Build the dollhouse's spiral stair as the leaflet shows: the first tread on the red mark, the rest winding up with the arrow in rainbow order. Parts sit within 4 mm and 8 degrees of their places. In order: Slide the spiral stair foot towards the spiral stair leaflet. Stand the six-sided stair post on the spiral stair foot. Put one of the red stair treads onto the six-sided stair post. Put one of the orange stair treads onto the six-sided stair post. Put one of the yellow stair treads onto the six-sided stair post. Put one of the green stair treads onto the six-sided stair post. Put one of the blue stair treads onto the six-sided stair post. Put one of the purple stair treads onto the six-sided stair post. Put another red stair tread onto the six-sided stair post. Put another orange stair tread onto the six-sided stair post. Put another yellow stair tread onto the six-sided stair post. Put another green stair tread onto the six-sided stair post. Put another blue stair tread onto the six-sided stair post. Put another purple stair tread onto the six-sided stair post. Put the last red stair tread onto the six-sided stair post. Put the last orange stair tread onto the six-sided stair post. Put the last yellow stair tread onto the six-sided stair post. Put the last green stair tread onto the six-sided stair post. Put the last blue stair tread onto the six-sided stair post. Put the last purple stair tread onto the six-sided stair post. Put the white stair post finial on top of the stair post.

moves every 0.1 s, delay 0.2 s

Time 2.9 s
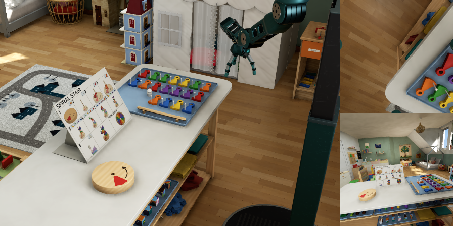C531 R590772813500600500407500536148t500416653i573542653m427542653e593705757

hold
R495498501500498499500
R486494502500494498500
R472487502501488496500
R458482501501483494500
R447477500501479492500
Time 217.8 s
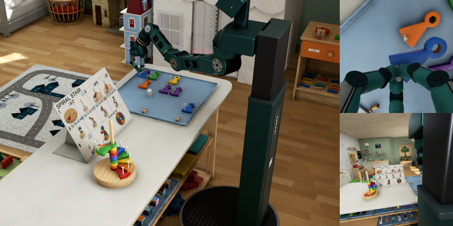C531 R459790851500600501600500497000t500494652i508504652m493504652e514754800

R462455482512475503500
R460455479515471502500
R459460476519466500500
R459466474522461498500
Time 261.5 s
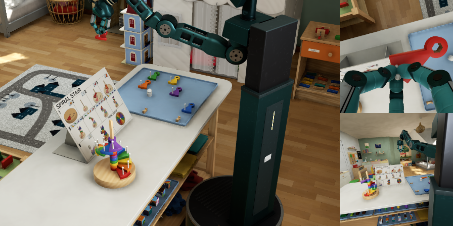C531 R417712788477596512591518537000t500493652i508505652m495503652e497701780

R500500499t501510494i483488488m514495492 B499500567
R501500498t501510494i484488488m514495492 B500500572
Rt501510494i484488488m514495492 B500500576
Rt501510494i484488488m514495492 B500500579
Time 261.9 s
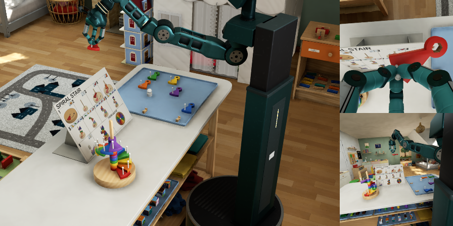C531 R413712755475596508582517554000t500493651i508505652m495503652e494700761

Rt501510495i484488489m514495492 B500500580
Rt501510495i484488489m514495492 B499500580
Rt501510495i484488488m514495492 B499500579
Rt501511494i483488488m514495492 B500500577
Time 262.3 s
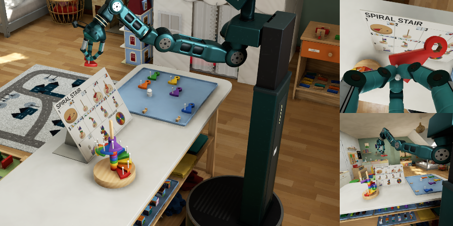C531 R417712713473596502567517572000t500493651i508505652m495503652e494701738

Rt501511494i483488488m514495492 B500500574
Rt501511494i484488488m514495492 B500500568
Rt501511494i484488488m514495492 B500500562
Rt501511494i484488488m514495492 B499500555
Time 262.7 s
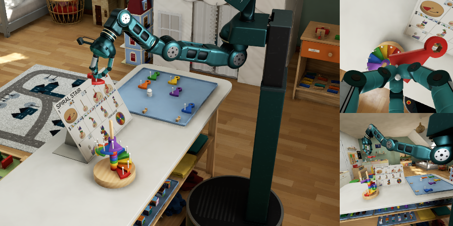C531 R431712673474596496548517586000t500493652i508505652m495503652e500701715

Rt501511494i484488488m514495492 B499500547
R500499501t501510494i484488488m514495492 B500500538
Rt501510494i484488488m514495492 B500500529
R498500502t501510494i484488488m514496492 B500500520
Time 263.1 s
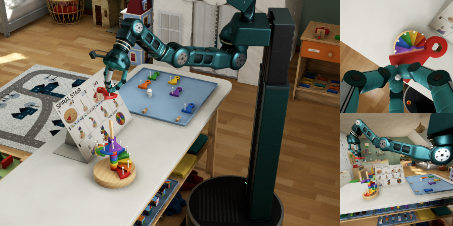C531 R445712649475596492535517592000t500493652i508505652m495503652e507701700

Rt501510494i484488488m514496492 B500500510
R499500502t501510494i484488488m514496492
Rt501510494i484488488m514496492
Rt501510495i484488488m514496492
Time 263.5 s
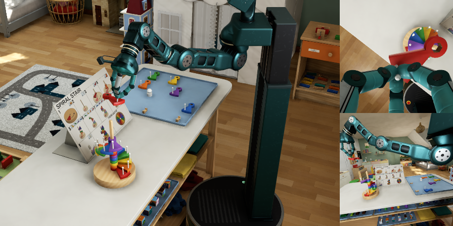C531 R454712638475596490527517595000t500493651i508505652m495503652e510701695

Rt501510495i484488488m514496492
Rt501510495i484488488m513496492
Rt501511495i484488488m513496493
Rt501511495i484488488m513496493
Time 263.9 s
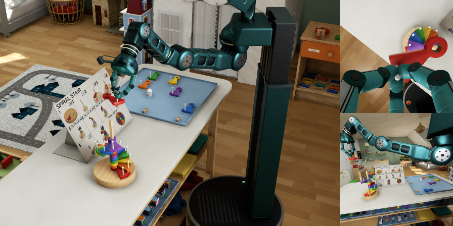C531 R453712638475596490527517595000t500493651i508505652m495503652e510701695

Rt502511494i484488488m513496492
Rt502510494i484488488m514496492
Rt502510494i484488488m514496492
R500505500501500499500t502510494i484488488m513496492
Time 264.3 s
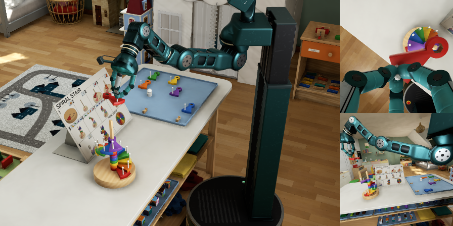C531 R453712638475596490527517595000t500493652i508505652m495503652e510701695

R500513499502500498500t502510494i484488488m513496493
R500526497503500497500t502510494i484488488m513496493
R500539496504500495500t502510494i484488488m513496493
R501546497506500493500t502510494i484488488m513496492
